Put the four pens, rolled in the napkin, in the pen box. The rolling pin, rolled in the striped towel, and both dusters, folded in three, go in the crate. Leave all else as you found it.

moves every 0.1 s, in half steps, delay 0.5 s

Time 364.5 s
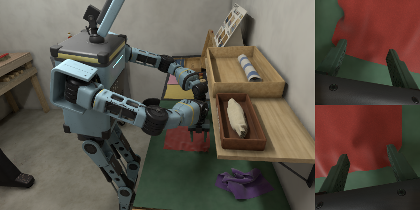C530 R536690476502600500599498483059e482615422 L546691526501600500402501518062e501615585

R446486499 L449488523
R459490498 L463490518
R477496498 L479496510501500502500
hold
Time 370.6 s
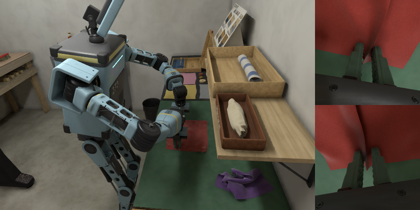C530 R509699474501600500598499483014e474621409 L520700537500600500401501517015e492619604

L501506502500500500495
hold
hold
hold
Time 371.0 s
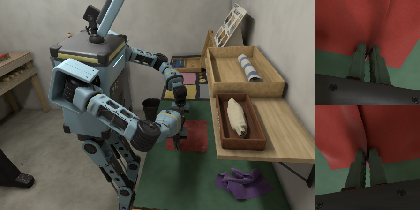C530 R509699474501600500598499483005e474621409 L520700537501600499402501517006e492619605

hold
hold
hold
hold
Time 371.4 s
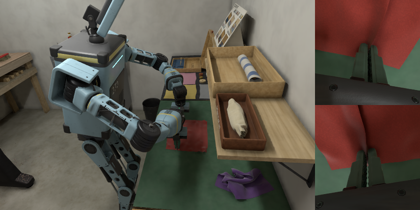C530 R509699474501600500598499483005e474621409 L520700537501600499402502517002e492619605

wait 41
L498506501
R500502497
hold
R502504499500500500495 L500506503501500502500
hold
hold
hold
R502494499 L500498503
R502486499 L500488503
R503472500 L503474500
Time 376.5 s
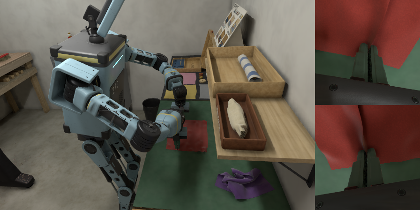C530 R509699474501600500598499483003e474621409 L520700537501600499402501517002e492619604

R503464500 L504464499
R503460497 L504458499
R503458497 L506456500501500502500
R506452498 L508452501e508472506
R507448499 L508448501500500500500e509470508
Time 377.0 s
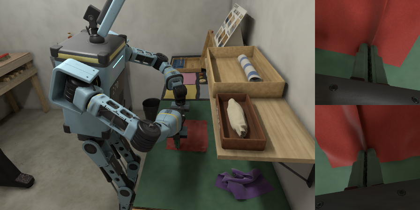C530 R509696474501600500598499483003e474620408 L520698538501600499401501517002e492618605

R512442498499500498500 L510440499500500497500
R512434498 L510436497500500497500
R516426497499500496500 L513428497499500496500
R516428497e510458494 L514426498
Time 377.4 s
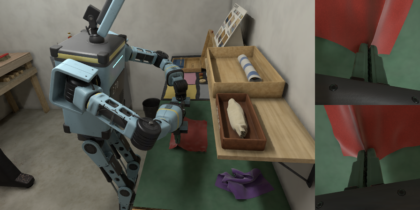C530 R510686474501600500598499483003e475616406 L521688538501600500402501517002e493614606

R516426497499500496500 L514424498500500497500
R513422497499500496500 L513422497499500496500
R512420498499500496500 L509420498499500496500
R510414499498500494500 L510414499499500493500
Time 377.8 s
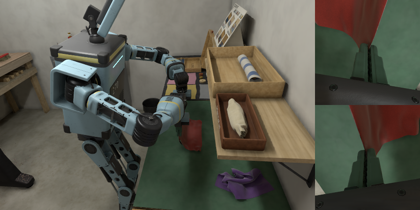C530 R513672473503600500598497483003e477609404 L524674537503600499402503517002e495607608

R510406499498500491500 L510406499498500491500e507452505
R510402499498500491500 L509402498498500491500
R510396497498500491500 L509396498499500490500
R509396498498500491500e504438502 L509396498499500490500
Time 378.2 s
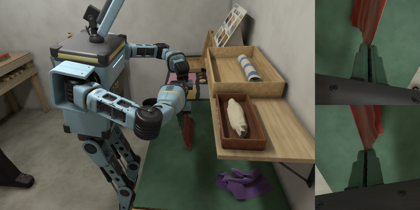C530 R515656473506600499598493483003e479600403 L527657537506600498402506517002e496600609

R510398499498500488500 L509400498499500490500
R510402499498500488500 L509402498499500490500
R507414499498500491500e501444504 L507414499498500491500
R507424499498500491500e496434501 L507424499498500491500
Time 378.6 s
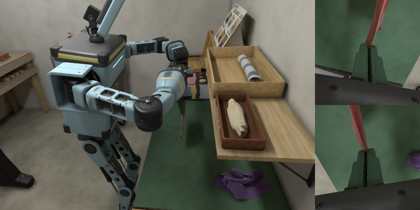C530 R518634472513599498598487483003e481589402 L529635536513599497402513517002e498590610

R504440499498500491500e493444501 L506440500498500491500
R504454499499500493500 L503456500498500491500
R502478499499500496500 L500478500
R502494499
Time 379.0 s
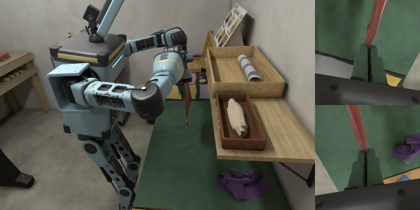C530 R519613472521598497596479483003e481577403 L530615536520598496404521517002e498581609

L502500499
hold
hold
B500501500
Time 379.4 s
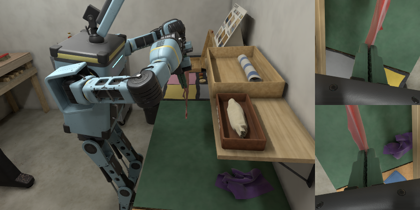C530 R520603472526597496595474484003e480568404 L531605536525597495405526517002e498576609

B500506500
B500514500
B501522500
B501528500
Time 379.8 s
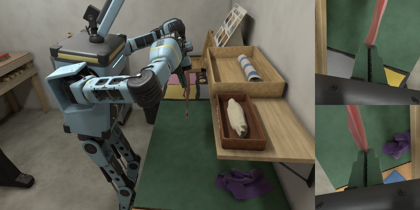C530 R520603472526597495595474484003e480568404 L531605536525597495405526517002e498576609

B501531500
B500531500
B500530500
B500526500
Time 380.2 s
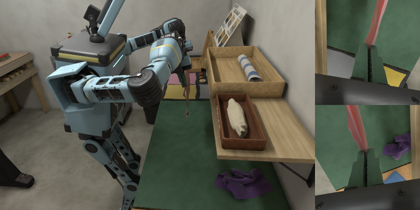C530 R521604476526597496595474484003e481569408 L532605540525597495405526517002e499576614

B501520500
B501513500
hold
R499500496
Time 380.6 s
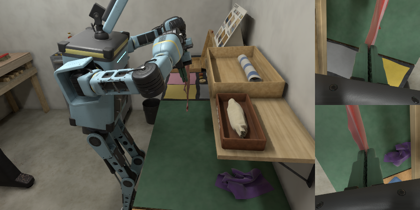C530 R523604490526597495595474484003e483569422 L534605554525597495405526517002e501576627

L499498496502500499500
hold
hold
hold
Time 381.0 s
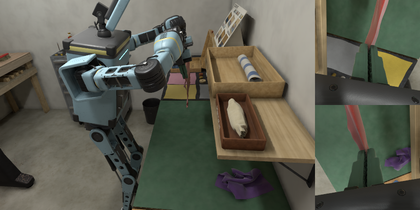C530 R524604497526597495595474484003e484568428 L535605561525597495405526516002e502576633

hold
hold
hold
hold
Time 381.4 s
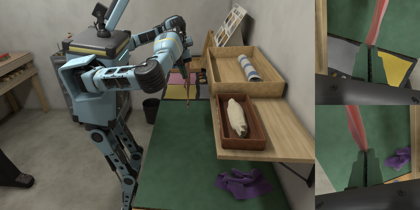C530 R524603496526597496595474484003e484568428 L535605560526597495405526517002e502576633

hold
hold
hold
hold
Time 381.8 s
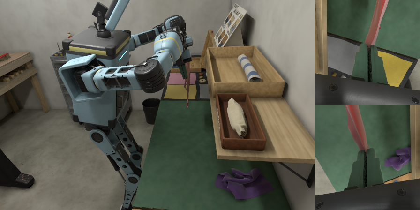C530 R524604496526597496595474484003e484568428 L535605560526597495405526517002e502576633

R502480496499500496500 L502480496499500496500
R503460492498500491500 L503460492498500491500e497468497
R507440489498500488500e482450494 L504440489498500488500e495448494
R510432487498500488500e479440494 L507432486498500488500e498450488
R513422484498500488500e480448496 L511424485498500488500e499450483
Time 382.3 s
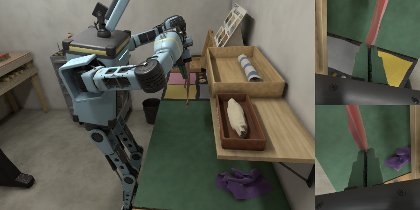C530 R524604496526597496595474484003e484568428 L535605560526597495405526517002e502576633

R514424483498500488500e486462499 L513424484498500488500e494442481
R517420480497502487500e482456500 L514420483500500487500e492440481
R517424480498502488500e474446501 L516424481498500488500
R520424480498500488500e474450501 L517424480498500488500
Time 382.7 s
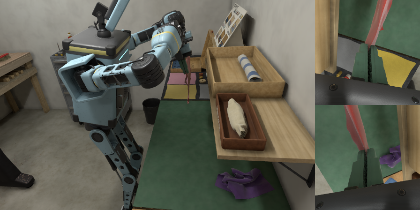C530 R525592494533594494593467484003e481559427 L536593558533594494407533516002e502567631

R522426479497500487500 L520424477497500487500e492454472
R527426477497500487500 L525426476497500487500e488446471
R530422474498500488500 L528422474498500488500e487448466
R533428474498500488500 L530428474498500488500
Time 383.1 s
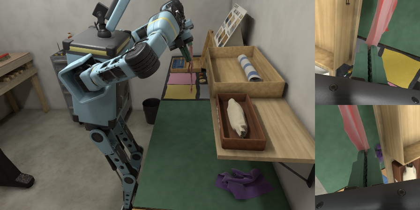C530 R529576490540591493590459484003e477550427 L540577554540591493410541516002e501556627

R536432475498500488500 L535432473498500488500
R539448475498500488500 L537448476498500488500
R540460476497500490500 L539460478498500488500
R543472479498500491500 L541470481
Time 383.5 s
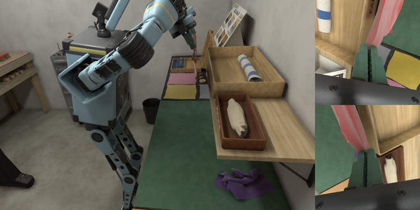C530 R534559485548588491586452485003e473543428 L545561549548588491414548515002e499546620

R547480481 L546480480499500496500
R554486480500500497500 L551486480
R558488479 L556488479499500496500
R560488481499500496500 L558488479
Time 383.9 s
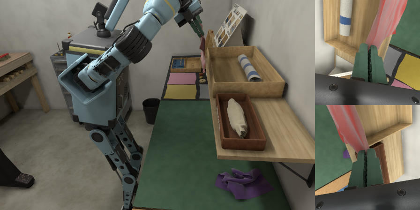C530 R542547480554584490582445486003e473539430 L552549544554583490418555515002e499540611

R558488482 L557488480
R554492483 L551490483500500497500
R550494484 L547492484499500496500
R541496489499500496500 L539494488
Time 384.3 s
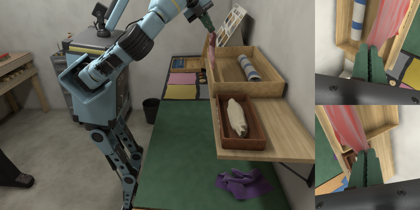C530 R553544476556583490581444486003e475539435 L563545540556582490419557514002e500539602

R529496494 L528496492
R515498495 L513496497500500497500
R504498499 L504498499
hold
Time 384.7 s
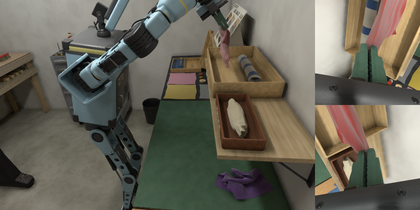C530 R565542472557582490581443486003e479539443 L575543536557582490420558514002e500539591

hold
hold
hold
hold
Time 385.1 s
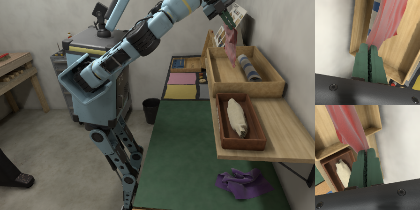C530 R569542471558581490580441486003e480539446 L579543535558581490420559514002e500539586

R499498498
hold
hold
hold
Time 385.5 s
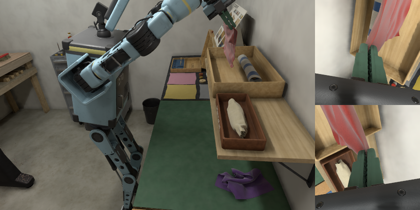C530 R569542471558581490580441486003e480539446 L579543535558581490420559514002e500539586

R500502500
R506516500500500503500e512514498 L504516499500500503500e510514499
R512538498e529546491 L509538498501500504500e531544502
R514560498501500504500e545576482 L514560498501500504500e551574507
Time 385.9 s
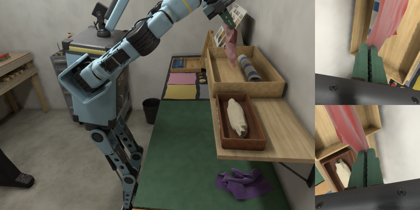C530 R569541471558581490580441486003e480539446 L579543535558581490420559514002e500539586

R509558498e546586477 L510558499e552582511
R500556500e541588481 L500556500e547588509
R493540501e532574488 L493540501e535576504
R490534501e527564495 L491534502e527566498
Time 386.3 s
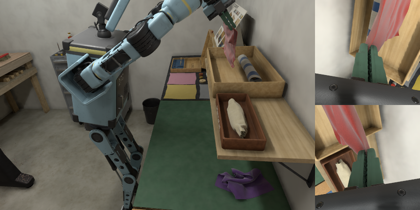C530 R570546471557582490581443486003e483544445 L579547535556582490419557514002e503543586

R493532501499500498500e523562499 L493532501500500497500e523562496
R496534501e523562502 L494534500e520562493
R496530501499500498500e520556504 L496530501e516556491
R494520502500500497500e516546510 L494520500499500498500e512546487
